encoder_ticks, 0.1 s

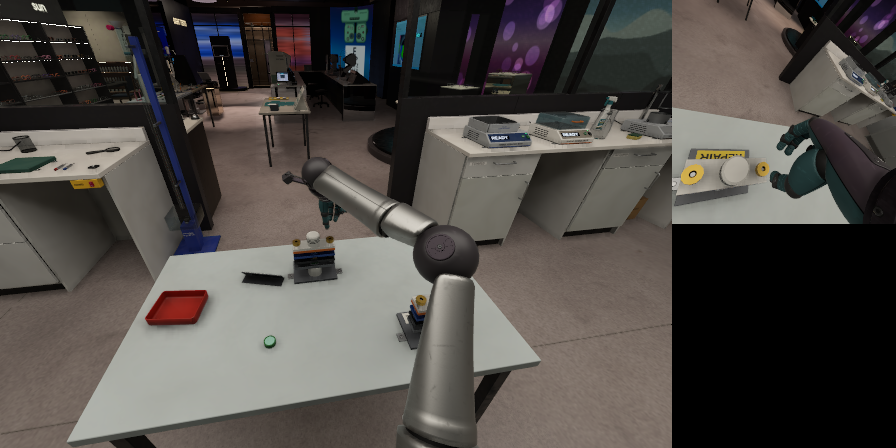R joints 27 53 69 57 -81 77 63, 728 -38 217, 0 0 -100, 81 -59 0, 32, tips 15 23 124, 24 70 126, 6 71 125, -10 40 66, -22 39 60. Torso joints 587. Base. Camera 29 130 673, 81 -22 -54, -26 -97 0
2360,2649,2833,2696,1130,2922,2761,32,15,23,124,24,70,126,6,71,125,-10,40,66,-22,39,60,587,0,0,2048

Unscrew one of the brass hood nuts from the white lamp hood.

2372,2660,2816,2746,1121,2888,2801,32,15,23,125,24,70,126,6,71,125,-10,40,66,-21,39,59,587,0,0,2048
